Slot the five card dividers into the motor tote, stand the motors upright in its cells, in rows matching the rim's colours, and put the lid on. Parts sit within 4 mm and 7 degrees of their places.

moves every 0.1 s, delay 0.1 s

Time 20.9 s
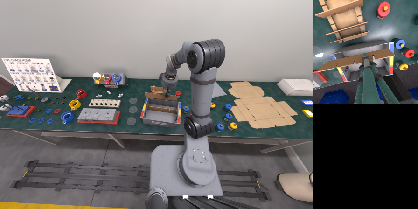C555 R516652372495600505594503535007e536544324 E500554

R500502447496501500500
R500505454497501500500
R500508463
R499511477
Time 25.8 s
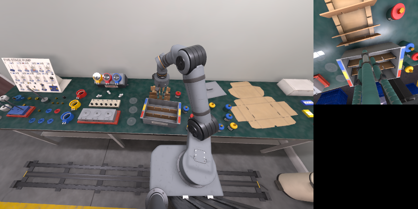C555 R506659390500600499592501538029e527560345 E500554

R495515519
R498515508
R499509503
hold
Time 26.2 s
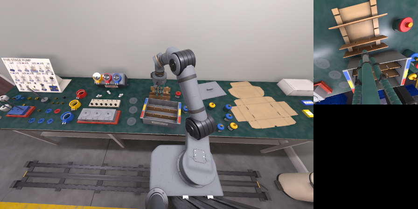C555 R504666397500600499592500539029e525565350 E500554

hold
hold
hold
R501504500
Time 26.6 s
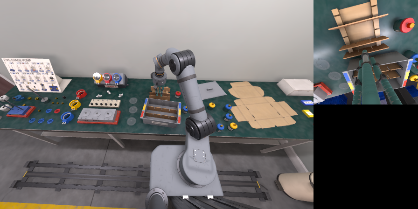C555 R504666397500600500592500539029e525565350 E500554

R501510500500499500492
R501518501
R501524501
R501523501
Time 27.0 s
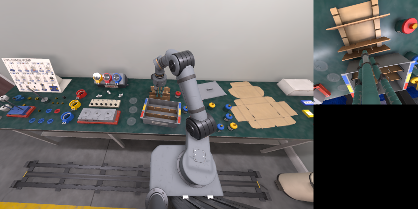C555 R504671397500600500592500540022e524568352 E500554

R500517501500500500478
R500511501
R500506501
R500503500
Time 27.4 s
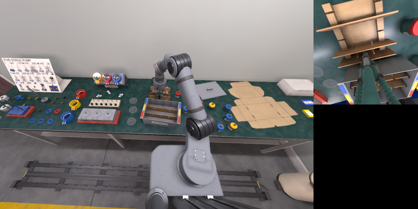C555 R504678398500600500592500540009e524571354 E500554

hold
hold
R500496500
R500489500
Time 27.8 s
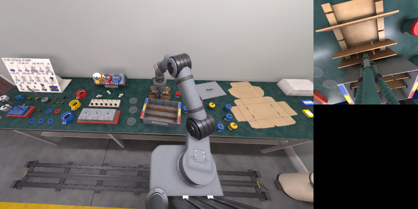C555 R504678398500600500592500540007e524570354 E500554

R500479500
R500470500
R499460496
R497456491500499500500
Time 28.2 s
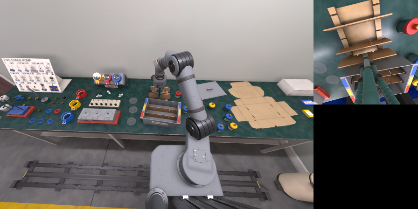C555 R504668397500600500592500540007e525564349 E500554

R496463487500495500500
R496477484499491499500
R496488487499486499500
R496494490499483500500
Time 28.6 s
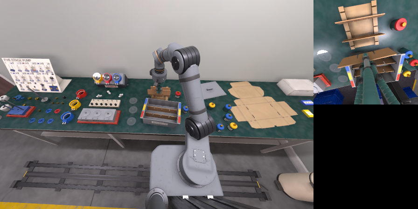C555 R503654392500600501587500548007e526557342 E500554

R497496491499482500500
R498497491500482500500
R497498490500482500500
R496498489499482500500
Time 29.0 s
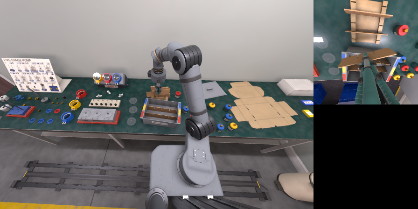C555 R501652388500600501571500570007e526555340 E500554

R496498487499482500500
R496500486500482500500
R496500485500482500500
R496500486499482500500
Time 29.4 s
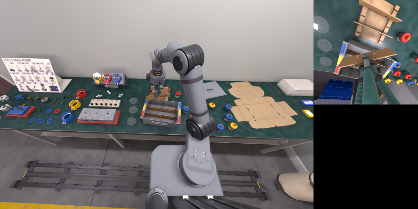C555 R500652383500600500552500585007e526553337 E500554

R495501486499482500500
R495501485499482500500
R495500484500482500500
R496500485500482501500
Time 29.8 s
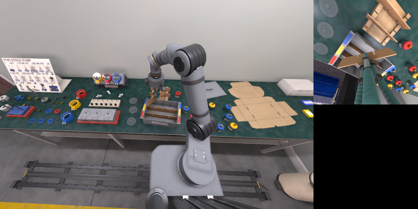C555 R497652376500600500524500597007e526551332 E500554

R496501487500483501500
R497501488499482500500
R497501489499482500500
R497501490499482500500
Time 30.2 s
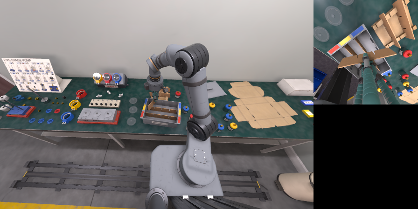C555 R496652370500600500496500600007e526550329 E500554

R497501492500483500500
R497502492500483500500
R497505488500487500500
R496507485500492500500
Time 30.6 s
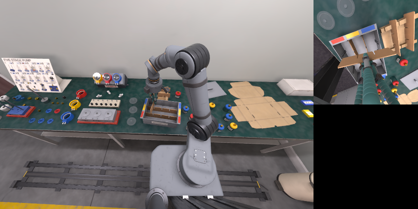C555 R494653366500600500471500596007e526549327 E500554

R496510488
R497511493
R499508497
hold
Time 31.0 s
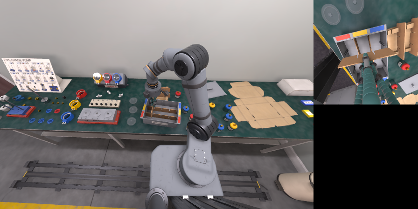C555 R493657362500600500467500594007e525550327 E500554

hold
hold
hold
R499505500
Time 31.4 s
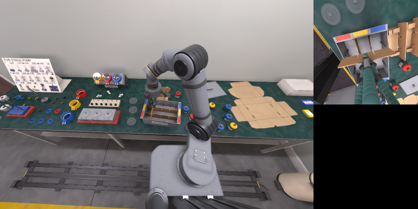C555 R493658362500600500467500594007e525550327 E500554

R499509499501499500500
R499512499
R500514500
R500519500
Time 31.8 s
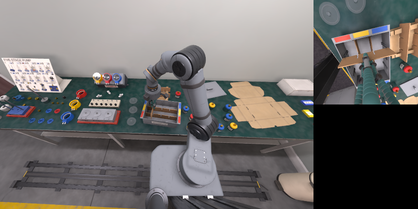C555 R493663361500600501466499594007e523551328 E500554

R500523500
R500525500e494513509
R501525499e496514508
R500523500
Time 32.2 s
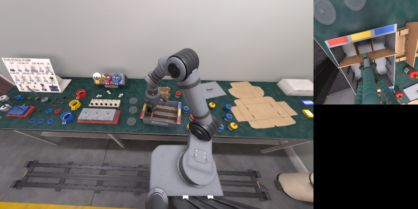C555 R492673362500600501466499594007e520556332 E500554

R500519500
R500514499
R500510499
R500506499
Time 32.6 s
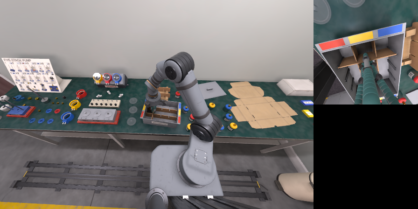C555 R493679362500600501466499594007e518560334 E500554

hold
hold
R500501500500500500513
hold
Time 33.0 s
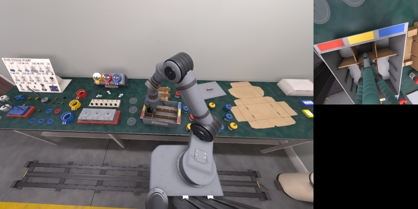C555 R493679361500600501467499594009e518560334 E500554

hold
hold
hold
hold
R500493500
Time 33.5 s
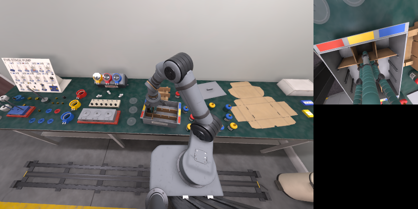C555 R493680361500600501467499594020e518560334 E500554

R500484500
R500470501
R500460502500501500510
R502462509499503500500
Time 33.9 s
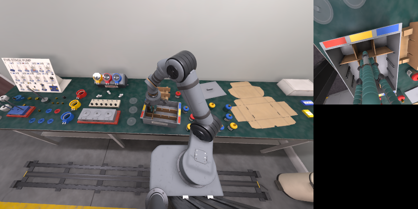C555 R493670362500600501466499594020e522554330 E500554

R504472515499506500500
R504484516500512500500
R504492514500517500500
R504497513500519499500
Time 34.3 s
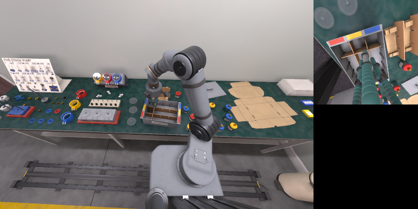C555 R494660367499600501479499598030e525552330 E500554

R504499514500519499500
R504499517500519500500
R505499519500519500500
R506500520500519500500
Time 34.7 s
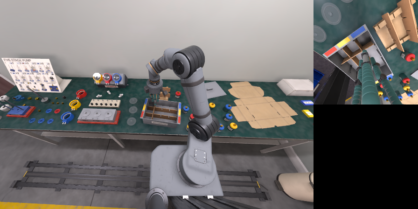C555 R496659374500600500508500600030e525554334 E500554

R505501520500519500500
R505501520501518500500
R505500519501518500500
R506500519500519500500
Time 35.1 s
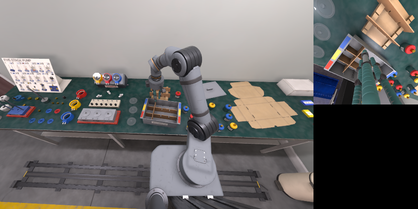C555 R499659382500600500536500593030e525557339 E500554

R505500520500519500500
R505500521501519500500
R505500520501519500500
R505500518500519500500
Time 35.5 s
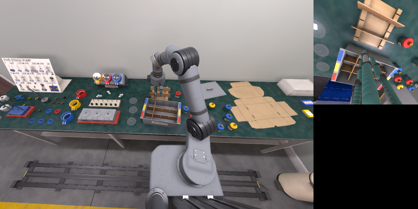C555 R501659391500600500561500579030e525560345 E500554

R504501517500518500500
R504502514501518500500
R503501512501519500500
R503501510500519500500
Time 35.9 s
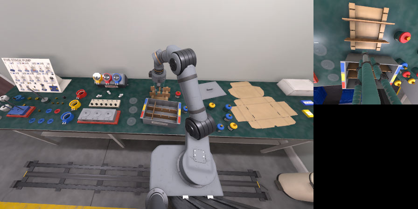C555 R503659398500600500581500559030e525563349 E500554

R503502510500517500500
R504507514500512499500
R505511518501506500500
R504515514
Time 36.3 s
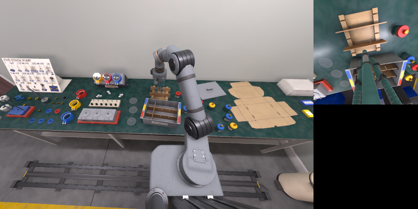C555 R505661403500600499592500540030e524567354 E500554

R502514508
R500508503
hold
hold
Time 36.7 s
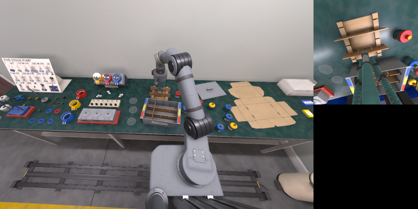C555 R505666406500600500592500540030e524570355 E500554

R500500500
hold
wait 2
R501504499
R501510499500500500492
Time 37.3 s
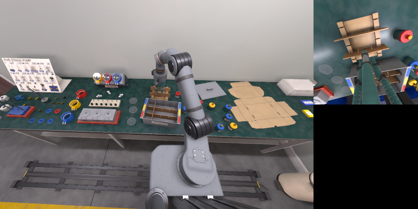C555 R505666406500600500592500540030e524570355 E500554

R500518500
R500524501
R501523500
R501517501500500500478
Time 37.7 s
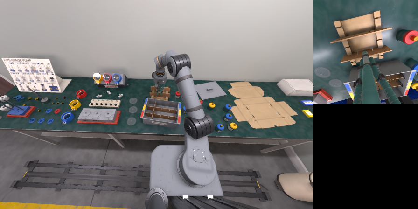C555 R505674406500600500592500540022e524574358 E500554

R500511501
R500507500
hold
hold
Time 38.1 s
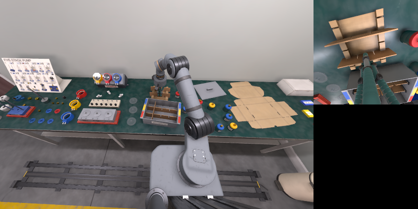C555 R506678407500600500592500540009e524576359 E500554

hold
R500495500
R500488500
R500478500
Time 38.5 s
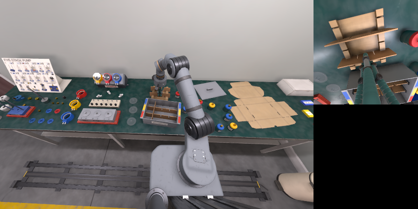C555 R506677406500600500592500540008e524574358 E500554

R500470499
R500460496
R500455491
R501463484499496499500
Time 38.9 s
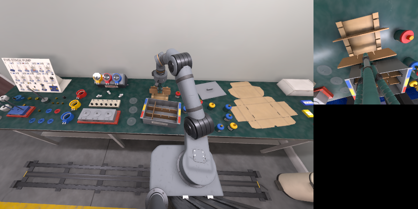C555 R506662405499600501592500540008e525566352 E500554

R501476481499491499500
R501488484499486500500
R501494487499483500500
R501497488499481500500
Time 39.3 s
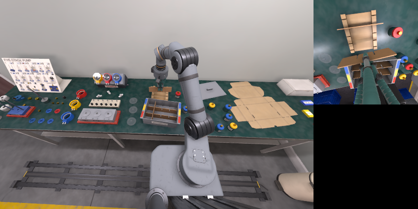C555 R506653398500600500585500553008e527560346 E500554

R501497487500481500500
R501498485500482500500
R501498483499482500500
R501499481499482500500
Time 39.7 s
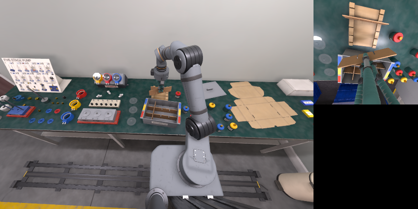C555 R506652392500600501566500575008e529556342 E500554

R501500480499482500500
R502501480499482500500
R502501480499482500500
R501501479500482500500
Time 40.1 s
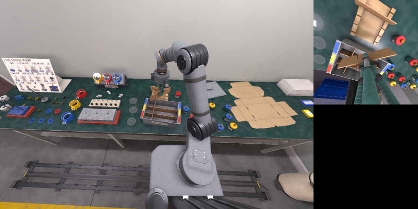C555 R507652384500600500544500590008e531552336 E500554

R501500479500482500500
R501500480499482500500
R502501480499481500500
R502501480499481500500
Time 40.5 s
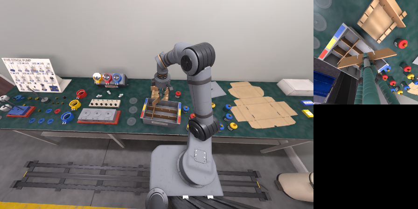C555 R507652375500600500517500598008e533549330 E500554

R501500481500482500500e508498488
R501500484500482500500e507498490
R501501486499482500500
R500502489499482501500
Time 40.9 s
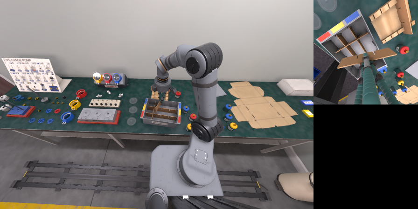C555 R508653367500600501489499599008e535548326 E500554

R500502490499483500500
R502504486499488500500
R502507482500493500500
R501510486
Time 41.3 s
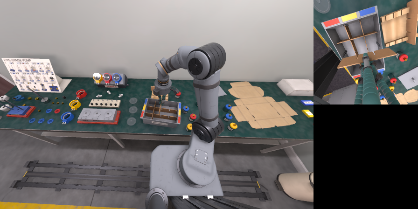C555 R508654362500600500468500595008e536546323 E500554

R500511492
R500508497
hold
hold
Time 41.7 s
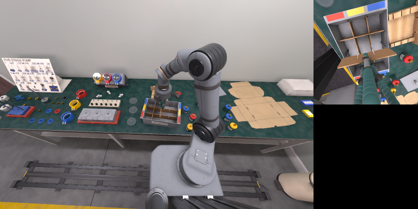C555 R508658358500600500467500594008e536547323 E500554

hold
hold
R500505501500499500500
R500510501
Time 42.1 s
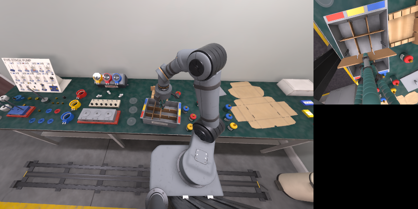C555 R508658359500600500467500594008e535547323 E500554

R500513501
R500514501
R500518500
R500522499
